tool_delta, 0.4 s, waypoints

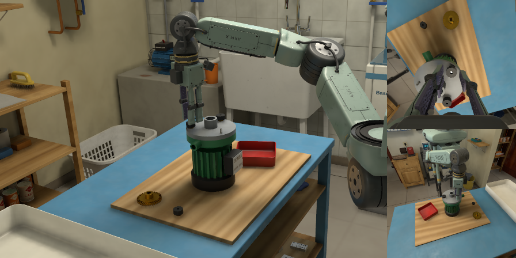R -35 453 1264, 0 100 0, -57 0 82, 35. Base. Camera 676, -2 37 93, 100 6 0

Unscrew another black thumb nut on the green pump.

R501500518500500500466 B500500500
